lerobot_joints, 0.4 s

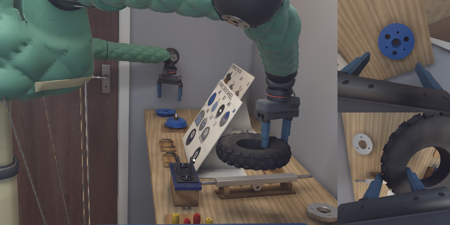R joints 85 89 -110 124 75 -69 -44, 515 -526 210, 1 0 -100, -99 14 -1, 56. L joints 48 44 -50 65 61 -84 35, 889 530 88, 0 0 -100, -40 92 0, 110. Torso joints 921. Base. Camera -413 -1347 591, 55 80 -25, 83 -56 3
{"right_j1.pos": 85.0, "right_j2.pos": 88.9, "right_j3.pos": -109.9, "right_j4.pos": 124.2, "right_j5.pos": 74.7, "right_j6.pos": -69.1, "right_j7.pos": -43.9, "right_grip.pos": 51, "left_j1.pos": 48.2, "left_j2.pos": 44.4, "left_j3.pos": -50.4, "left_j4.pos": 65.0, "left_j5.pos": 61.2, "left_j6.pos": -84.1, "left_j7.pos": 35.3, "left_grip.pos": 100, "t1.pos": 921.2, "forward.pos": 0.0, "left.pos": 0.0, "turn_left.pos": 0.0}

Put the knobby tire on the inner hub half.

{"right_j1.pos": 91.6, "right_j2.pos": 85.4, "right_j3.pos": -106.8, "right_j4.pos": 127.9, "right_j5.pos": 80.5, "right_j6.pos": -77.7, "right_j7.pos": -36.5, "right_grip.pos": 41, "left_j1.pos": 48.2, "left_j2.pos": 44.4, "left_j3.pos": -50.4, "left_j4.pos": 64.8, "left_j5.pos": 61.2, "left_j6.pos": -84.1, "left_j7.pos": 35.2, "left_grip.pos": 100, "t1.pos": 923.4, "forward.pos": 0.0, "left.pos": 0.0, "turn_left.pos": 0.0}
